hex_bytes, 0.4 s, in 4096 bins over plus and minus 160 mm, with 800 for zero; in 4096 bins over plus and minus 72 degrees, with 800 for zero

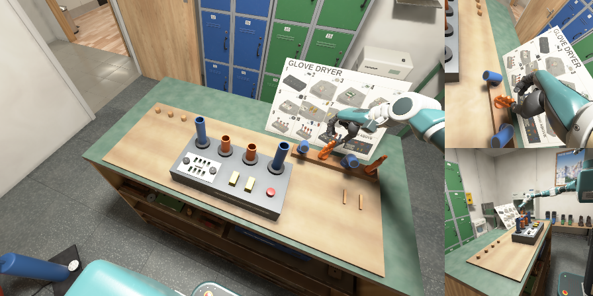R 382 510 447, 0 100 0, -45 -1 89, 24, tips 15 27 125, 24 66 126, 7 66 125, -10 40 67, -22 39 60. Base. Camera 662, 0 79 62, 100 0 0

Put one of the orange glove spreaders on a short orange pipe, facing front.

82C7F8960800800800C06800800800800800800800800800800800800800800800800800800
